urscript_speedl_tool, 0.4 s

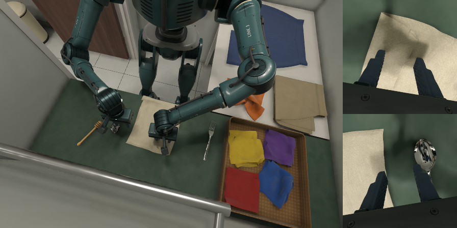R -186 680 207, -2 99 -10, -99 0 15, 41. L -5 706 145, -1 100 -10, -99 0 16, 46. Base. Camera 1530, 4 93 36, 100 -5 0

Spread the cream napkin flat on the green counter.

speedl(in_tool([0.033, -0.009, 0.009, 0.00, -0.01, 0.00]), a=5) # right
rq_move(153) # right
speedl(in_tool([0.018, 0.005, 0.025, 0.00, 0.00, 0.00]), a=5) # left
rq_move(148) # left
set_base([0.000, 0.000, 0.000])
